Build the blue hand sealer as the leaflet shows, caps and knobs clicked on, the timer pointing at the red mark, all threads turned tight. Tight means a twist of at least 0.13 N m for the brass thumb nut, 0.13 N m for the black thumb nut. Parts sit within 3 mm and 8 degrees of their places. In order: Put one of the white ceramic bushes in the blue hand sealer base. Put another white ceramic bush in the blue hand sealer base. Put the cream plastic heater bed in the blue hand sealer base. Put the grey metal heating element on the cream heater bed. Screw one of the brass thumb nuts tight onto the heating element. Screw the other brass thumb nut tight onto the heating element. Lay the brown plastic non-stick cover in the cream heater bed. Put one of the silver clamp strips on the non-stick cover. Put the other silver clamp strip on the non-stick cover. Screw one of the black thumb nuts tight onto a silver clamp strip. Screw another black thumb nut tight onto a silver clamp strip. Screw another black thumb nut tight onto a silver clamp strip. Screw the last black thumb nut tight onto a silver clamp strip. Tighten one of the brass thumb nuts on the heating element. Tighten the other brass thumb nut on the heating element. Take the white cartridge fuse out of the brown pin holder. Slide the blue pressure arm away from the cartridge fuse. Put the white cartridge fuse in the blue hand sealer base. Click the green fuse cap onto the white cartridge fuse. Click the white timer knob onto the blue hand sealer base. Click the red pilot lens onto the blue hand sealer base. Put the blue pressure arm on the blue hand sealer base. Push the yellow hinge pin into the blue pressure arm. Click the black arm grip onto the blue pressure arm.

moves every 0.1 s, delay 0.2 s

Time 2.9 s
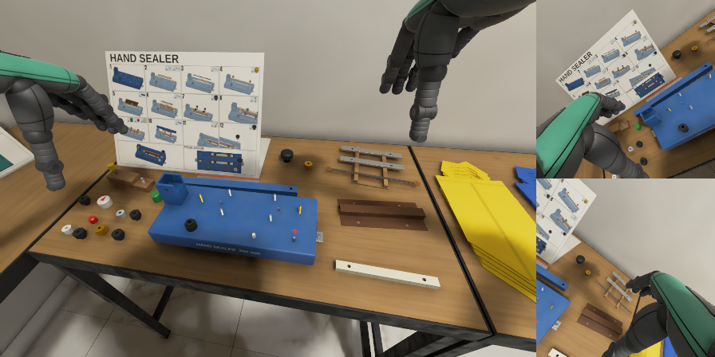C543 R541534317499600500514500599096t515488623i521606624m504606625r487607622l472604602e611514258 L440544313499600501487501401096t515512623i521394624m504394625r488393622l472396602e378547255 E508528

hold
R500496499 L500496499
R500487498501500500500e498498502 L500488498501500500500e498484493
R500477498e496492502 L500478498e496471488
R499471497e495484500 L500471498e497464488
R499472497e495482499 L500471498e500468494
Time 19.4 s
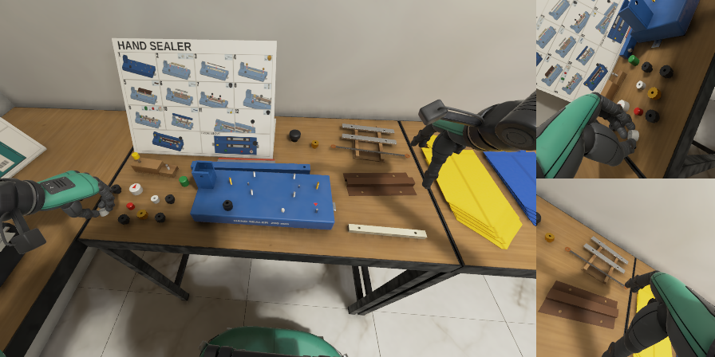C552 R583593333500600500525500597096t515488623i523606624m506606625r490540566l479539560e626555239 L404610318481597513445500417007t515466624i524441625m506446625r490459557l479460552e397585213 E504543

L544473517506493503500
L550481520507492503500t503489497r500498499l500499500
L552485521507491503500
L553488521508491503500t504489497e505507543
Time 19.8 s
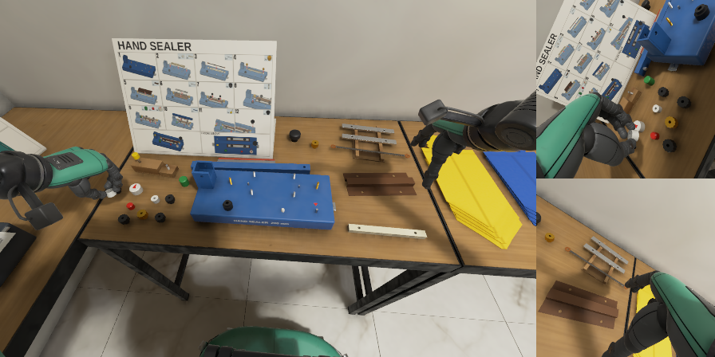C552 R583593333500600500525500597096t515488623i523606624m506606625r490540566l479539560e625555239 L417599324476596517451503413007t515466624i524441625m506446625r490459556l478459551e394585223 E504543

L553488521508491503500t504487496i498510496m500504498e515512548
L553489521508491502500t503489497i498510497m500503499
L554489519507491503500t503490497i498509497m500502499
L556491513507491503500
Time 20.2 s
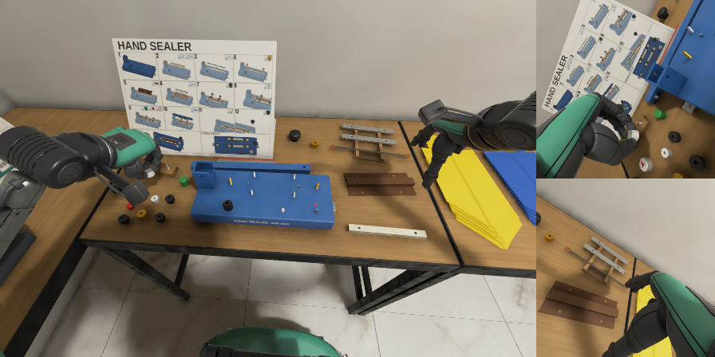C552 R583593333500600500525499597096t515488623i523606624m506606625r490540566l479539560e625555239 L439594334469592523463511408007t516465624i524441625m507446625r490457556l478458551e399589243 E504543

L558493506507492504500
L559498497507492504500
L555503491507492504500t502488496i498510496m499503499
L540518491505495503500t502486495i498511496m499504498
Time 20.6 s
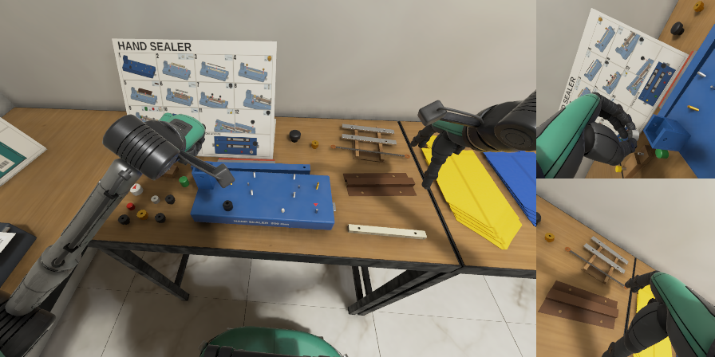C552 R583593333500600500525500597096t515488623i523606624m506606625r490540566l479539560e625555239 L465591338460587528476519405007t516465624i524441626m507446625r490457556l478458551e417595260 E504543

L523531494502497502500t503485495i497512496
L509531497
L502521499t503491497i498510496m500501499
L499510500
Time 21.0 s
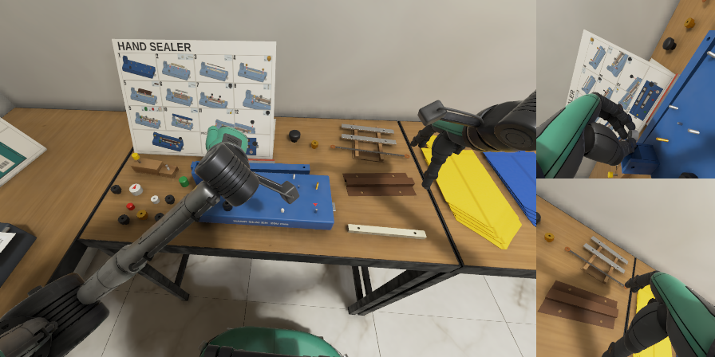C552 R583593333500600500525500597096t515488623i523606624m506606625r490540566l479539560e625555239 L477600336455584529481523405006t515465624i524441626m506446625r490457556l478458551e425598260 E504543

hold
Lt503490497i498509497
L500500500
hold
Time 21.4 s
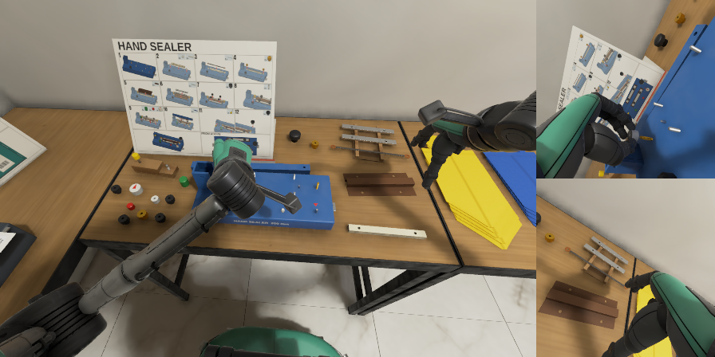C552 R583593333500600500525500597096t515488623i523606624m506606625r490540566l479539560e625555239 L476603336455584529481523405007t515466624i524442625m506446624r490457556l478458551e424599259 E504543

L500501499499500499500
L500502499
L500504499499500499500
L499505500
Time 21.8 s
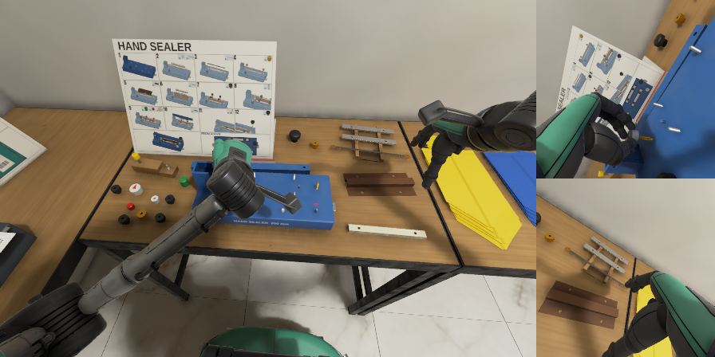C552 R583593333500600500525500597096t515488623i523606624m506606625r490540566l479539560e625555239 L476603335456585529481522404007t515465624i524442625m506446625r490457556l478458551e424599259 E504543

L499505500
L500505500
hold
L500501500
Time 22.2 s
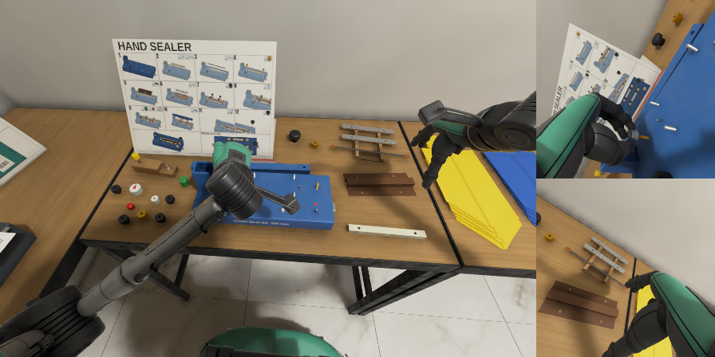C552 R583593333500600500525500597096t515488623i523606624m506606625r490540566l479539560e625555239 L476605335456585528481522404007t515465624i524442625m506446625r490457556l478458551e424599258 E504543

Li497510496m501500500
hold
L500500500
L500502500
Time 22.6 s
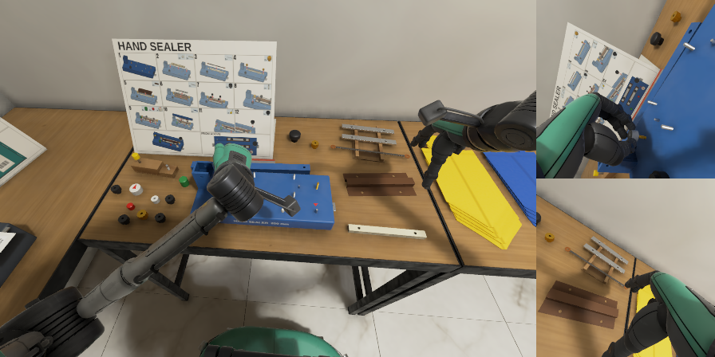C552 R583593333500600500525500597096t515488623i523606624m506606625r490540566l479539560e625555239 L476606335456585528481522404007t515466624i524442625m506445625r490457556l478458551e424599257 E504543

L500505500i499509497m499503499
L499508500
L499509500
L499508500t502489497
